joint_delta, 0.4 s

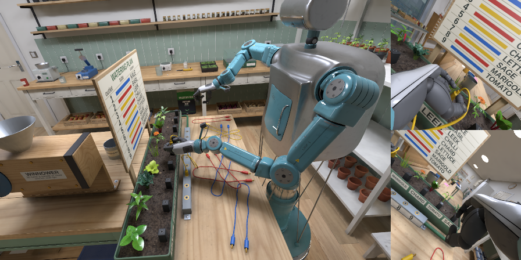R joints 103 85 -126 135 6 -49 89, 444 -332 175, 36 0 -93, 93 0 36, 12, tips 17 28 106, 18 66 108, 6 44 74. L joints 25 6 -38 85 -35 -30 139, 608 8 142, 62 -76 -19, -77 -64 5, 11, tips 19 -27 107, 18 -64 107, 7 -44 74. Torso joints 381. Base. Camera 479 717 652, 1 -84 -54, -100 3 -7

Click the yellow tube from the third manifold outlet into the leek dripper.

R500501500501501500499501t500499501i500500500m500500500 L487492516483415555553499t499499499i500500500m500500500 B500500500
